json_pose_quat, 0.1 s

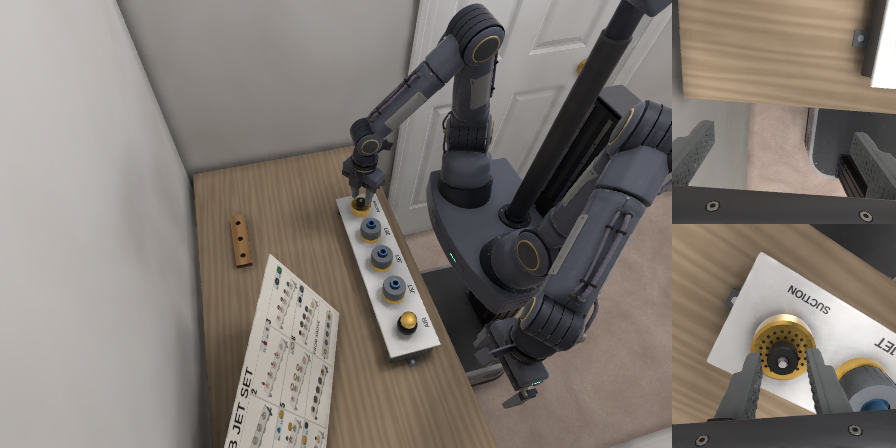R 379 -153 936, -1 0 -100, -58 82 0, 35. L 282 402 1008, 9 0 -100, 0 -100 0, 110. Base. Camera 648 570 1812, -16 -59 -79, -97 25 0
{"right": {"position": [0.379, -0.153, 0.936], "rotation": [0.005, 0.302, -0.953, 0.000], "gripper": 0.035}, "left": {"position": [0.282, 0.402, 1.008], "rotation": [0.001, 0.999, -0.001, 0.044], "gripper": 0.110}, "base": [0.000, 0.000, 0.000]}

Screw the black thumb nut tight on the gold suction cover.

{"right": {"position": [0.373, -0.154, 0.957], "rotation": [0.011, 0.518, -0.855, 0.004], "gripper": 0.075}}
